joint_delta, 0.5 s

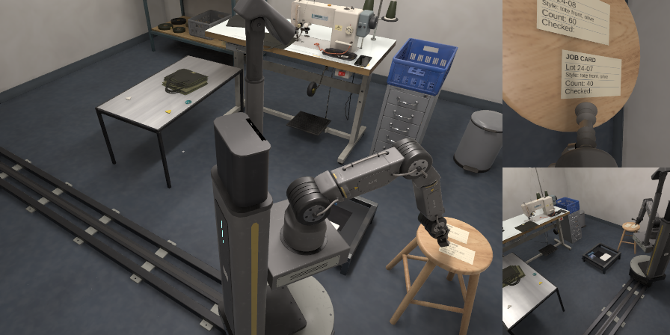R joints 11 63 -2 93 -8 -13 121, 650 -130 41, 59 -12 -80, 65 -52 55, 40. Torso joints 268. Base. Camera -418 -677 1191, 30 71 -64, 92 -39 0

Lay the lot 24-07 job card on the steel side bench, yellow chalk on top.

R527559549332488768481500 B500500500
